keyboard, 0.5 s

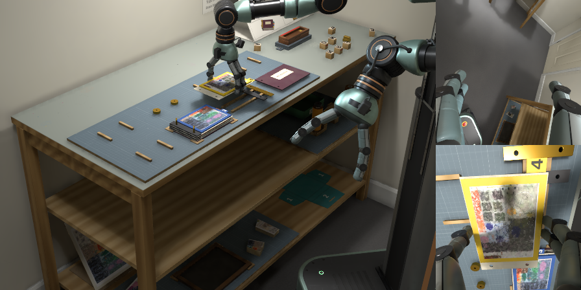R 34 941 1875, 1 100 -1, 75 -1 -66, 106, tips 0 -64 146, 12 59 147, -12 59 146. L 236 726 1120, -49 77 -40, -87 -40 30, 126, tips 0 75 145, 12 -74 147, -12 -74 147. Base. Camera 1008, 1 53 85, 100 -1 0

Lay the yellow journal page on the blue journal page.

R> a35 s109 q1 x15
